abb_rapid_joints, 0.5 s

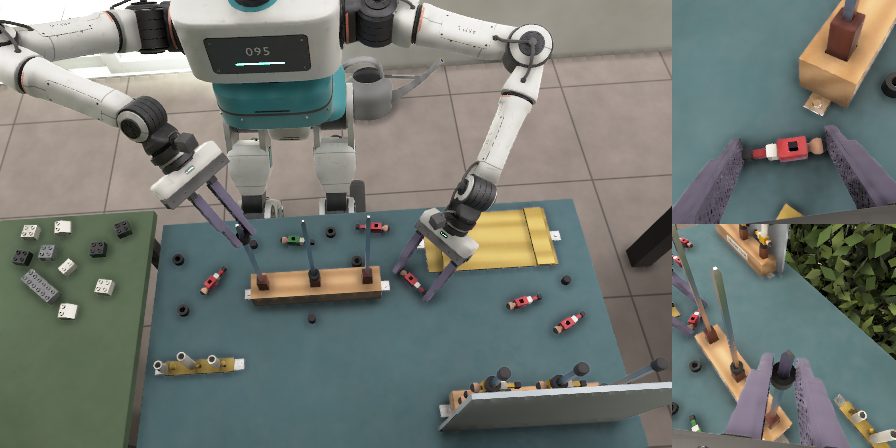R joints 126 40 -112 115 -87 40 32, 509 -22 996, 48 53 -70, 74 -68 0, 22. L joints 86 75 -114 101 -70 30 -40, 496 312 719, 41 -46 -79, -74 -67 0, 82. Torso joints 250. Base. Camera 943 182 1835, -47 -3 -88, 1 100 -4
T_ROB_R: MoveAbsJ [125.7,40.3,-112.0,115.3,-87.3,39.9,32.4], vmax, fine, tool0;
T_ROB_R: g_MoveTo 22.2;
T_ROB_L: MoveAbsJ [86.2,75.5,-113.9,101.1,-70.4,29.8,-39.6], vmax, fine, tool0;
T_ROB_L: g_MoveTo 81.7;
Set_torso [249.5];
Set_base [0.0,0.0,0.0];

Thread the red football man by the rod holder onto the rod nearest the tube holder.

T_ROB_R: MoveAbsJ [113.4,37.9,-119.8,118.0,-114.3,32.3,49.4], vmax, fine, tool0;
T_ROB_R: g_MoveTo 0.0;
T_ROB_L: MoveAbsJ [91.7,78.2,-113.6,106.7,-76.8,33.7,-30.0], vmax, fine, tool0;
T_ROB_L: g_MoveTo 71.9;
Set_base [-0.1,0.0,0.0];
